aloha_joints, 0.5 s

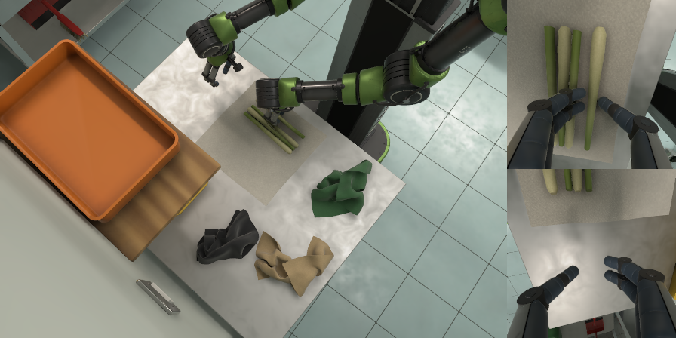R joints 21 -17 100 -11 -111 -22, 298 -315 903, 17 0 -98, 98 0 17, 36, tips 0 -27 146, 12 26 147, -12 26 146. L joints -55 8 63 28 -93 51, 258 -106 843, 9 0 -100, -100 1 -9, 17, tips 0 18 145, 12 -16 146, -12 -16 147. Torso joints 842. Base. Camera 729 210 2141, -21 -19 -96, -66 75 0
[-0.964, 0.134, 1.108, 0.484, -1.623, 0.884, 0.13, 0.000, 0.018, 0.145, 0.012, -0.016, 0.146, -0.012, -0.016, 0.147, 0.364, -0.290, 1.741, -0.190, -1.937, -0.390, 0.29, 0.000, -0.027, 0.146, 0.012, 0.026, 0.147, -0.012, 0.026, 0.146, 0.842, 0.000, 0.000, 0.000]

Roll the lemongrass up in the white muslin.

[-0.963, 0.102, 1.225, 0.488, -1.699, 0.923, 0.17, 0.000, 0.020, 0.145, 0.012, -0.018, 0.146, -0.012, -0.019, 0.147, 0.364, -0.290, 1.740, -0.190, -1.937, -0.390, 0.29, 0.000, -0.027, 0.145, 0.012, 0.026, 0.147, -0.012, 0.027, 0.146, 0.842, 0.000, 0.000, 0.000]
